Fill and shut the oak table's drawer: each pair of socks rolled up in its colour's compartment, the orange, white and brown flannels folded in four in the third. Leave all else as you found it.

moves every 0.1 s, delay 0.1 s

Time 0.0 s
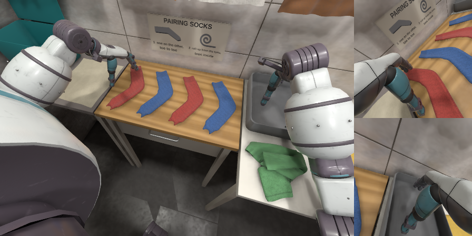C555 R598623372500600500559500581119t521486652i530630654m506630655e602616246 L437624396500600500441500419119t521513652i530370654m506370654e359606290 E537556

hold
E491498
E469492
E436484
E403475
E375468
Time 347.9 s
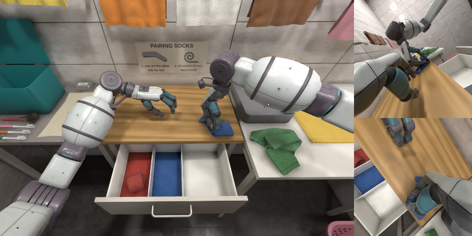C547 R539629359524579444469561573007t521543653i530570655m506572654e629572303 L488627376550586500414550499036t521470653i530414654m506414654e401627281 E500548

R501501502511499506500
R501501502512499506500
R500501502512498506500
R500501501512498505500
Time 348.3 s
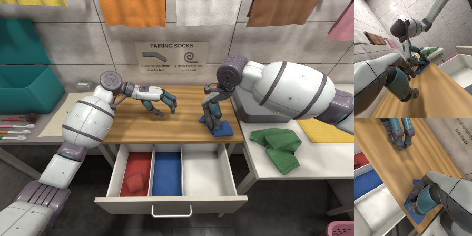C547 R539630361519589459463545581007t521543653i530570655m506572654e635573296 L488627376550586500414550499036t521470653i530414654m506414654e401627281 E500548

R500502500512499506500e516500482
R500502499512499506500
R501502499512499506500
R501503499512499506500
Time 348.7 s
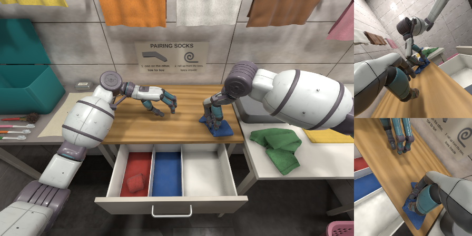C547 R539631361512596475458528586007t521543653i530570655m506572655e642573289 L488627376550586500414550499036t521470653i530414654m506414654e401627281 E500548

R501502500512499506500
R501502499509499505500
R500501499507499504500
hold
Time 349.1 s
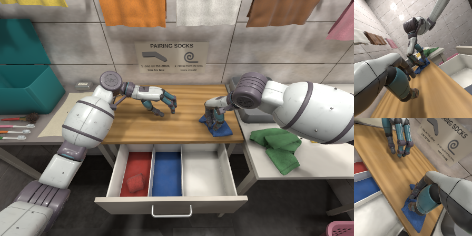C547 R539631362505599490455511589007t521544653i530570655m506572655e647575282 L488627376550586500414550499036t521470653i530414654m506414654e401627281 E500548

hold
hold
hold
hold
R499500501498500499500
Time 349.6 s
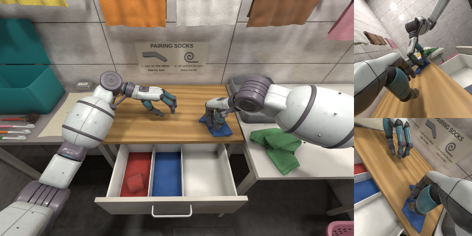C547 R539632362504600492455509589007t521544653i530570655m506572655e647575281 L488627376550587500413550499036t521470653i530414654m506414654e401627281 E500548

R499500503496499498500
R498499505493499497500
R497499505491499495500
R497499505492499495500
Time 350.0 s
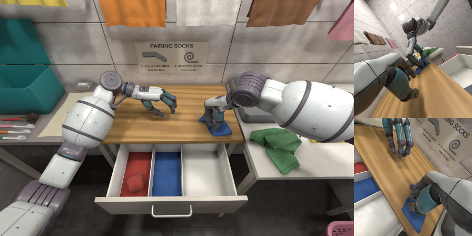C547 R538631363508598483455519587007t521544653i530570655m506572655e643574287 L488627376550587500413550499036t521470653i530414654m506414654e401627281 E500548

R497499505494499497500
R498500504497499499500
R498501504
R499501503501499500500
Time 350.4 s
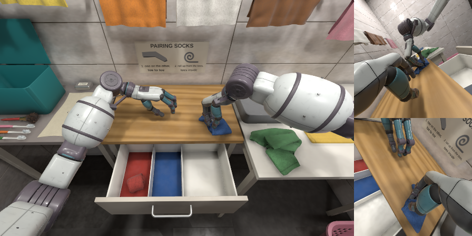C547 R537631364511597478454525585007t521544653i530570655m506572655e640574291 L488627376550587500413550499036t521470653i530414654m506414654e401627281 E500548

R499500502
R499500501
hold
hold
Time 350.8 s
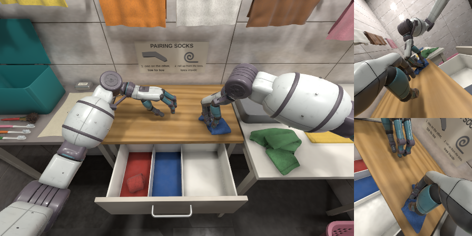C547 R537631365512597478453524585007t521544653i530570655m506572655e640574291 L488627376550587500413550499036t521470653i530414654m506414654e401627281 E500548

hold
R500500500502499501500
R500500501504499502500t500499500i500503500m500502500
R500500500504500502500t500496501i500506500m500505500
R500500500504500503500t500495501i500507500m500505500
